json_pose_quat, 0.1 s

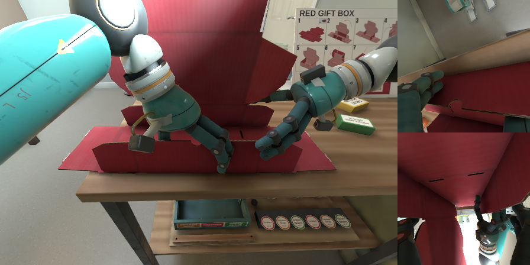R 456 -130 81, 12 85 -51, -99 16 3, 126, tips 0 -87 137, 12 90 137, -12 90 137. L 401 -23 34, -3 -40 -92, 46 81 -37, 70, tips 0 41 144, 12 -45 147, -12 -47 147. Base. Head -4 37. Camera 194 -6 254, 80 -6 -60, -7 -100 0
{"right": {"position": [0.456, -0.130, 0.081], "rotation": [0.366, -0.559, 0.667, 0.330], "gripper": 0.126, "thumb": [0.000, -0.087, 0.137], "index": [0.012, 0.090, 0.137], "middle": [-0.012, 0.090, 0.137]}, "left": {"position": [0.401, -0.023, 0.034], "rotation": [0.035, 0.235, 0.950, -0.202], "gripper": 0.070, "thumb": [0.000, 0.041, 0.144], "index": [0.012, -0.045, 0.147], "middle": [-0.012, -0.047, 0.147]}, "base": [0.000, 0.000, 0.000], "head": [-0.070, 0.646]}

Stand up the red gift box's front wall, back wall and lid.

{"right": {"position": [0.463, -0.128, 0.064], "rotation": [0.330, -0.579, 0.688, 0.287], "thumb": [0.000, -0.087, 0.138], "index": [0.012, 0.089, 0.137], "middle": [-0.012, 0.089, 0.137]}, "left": {"position": [0.397, -0.025, 0.023], "rotation": [0.020, 0.231, 0.948, -0.219], "gripper": 0.074, "thumb": [0.000, 0.046, 0.146], "middle": [-0.012, -0.045, 0.147]}}
